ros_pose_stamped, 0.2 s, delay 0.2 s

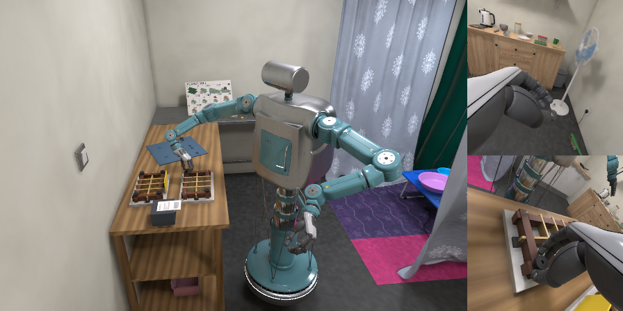R 336 -496 65, -1 1 -100, -13 99 1, 30, tips 16 24 124, 24 70 125, 6 70 125. L 505 423 222, 78 -25 -57, -31 -95 0, 13, tips 15 -33 124, 21 -61 125, 4 -61 125. Base. Camera 1190 926 1020, -58 -67 -47, -75 66 -1
right_pose: {position: {x: 0.3364, y: -0.4958, z: 0.0651}, orientation: {x: 0.066, y: -0.998, z: -0.003, w: 0.003}}
right_gripper: {position: 0.0303}
right_thumb: {thumb_x: 0.0155, thumb_y: 0.0244, thumb_z: 0.1241}
right_index: {index_x: 0.0238, index_y: 0.0696, index_z: 0.1252}
right_middle: {middle_x: 0.0065, middle_y: 0.0698, middle_z: 0.1247}
left_pose: {position: {x: 0.5054, y: 0.4228, z: 0.2217}, orientation: {x: 0.876, y: -0.137, z: 0.457, w: 0.074}}
left_gripper: {position: 0.0131}
left_thumb: {thumb_x: 0.0149, thumb_y: -0.0329, thumb_z: 0.1239}
left_index: {index_x: 0.0212, index_y: -0.0611, index_z: 0.1251}
left_middle: {middle_x: 0.0042, middle_y: -0.0610, middle_z: 0.1251}
base: {forward: 0.0000, left: 0.0000, turn_left: 0.000}

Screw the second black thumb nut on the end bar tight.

right_pose: {position: {x: 0.3371, y: -0.4951, z: 0.0650}, orientation: {x: 0.066, y: -0.998, z: -0.001, w: 0.003}}
right_gripper: {position: 0.0233}
right_thumb: {thumb_x: 0.0155, thumb_y: 0.0284, thumb_z: 0.1241}
right_index: {index_x: 0.0238, index_y: 0.0656, index_z: 0.1252}
right_middle: {middle_x: 0.0065, middle_y: 0.0658, middle_z: 0.1248}
left_pose: {position: {x: 0.5054, y: 0.4228, z: 0.2215}, orientation: {x: 0.876, y: -0.137, z: 0.457, w: 0.074}}
left_gripper: {position: 0.0129}
left_thumb: {thumb_x: 0.0150, thumb_y: -0.0327, thumb_z: 0.1240}
left_index: {index_x: 0.0212, index_y: -0.0608, index_z: 0.1251}
left_middle: {middle_x: 0.0042, middle_y: -0.0604, middle_z: 0.1252}
